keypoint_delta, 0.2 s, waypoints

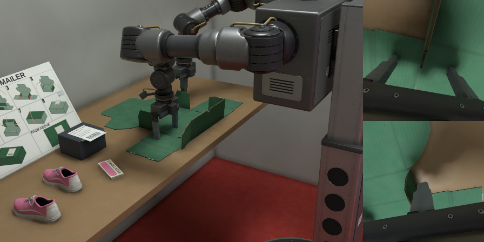R -21 667 1745, -5 100 3, 58 1 81, 0. L -90 715 1479, 0 100 0, 58 0 81, 100. Base. Camera 730, -2 42 91, 100 5 0

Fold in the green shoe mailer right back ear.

R469510512478496519478496519 L500517500503501501497500494 B500500500
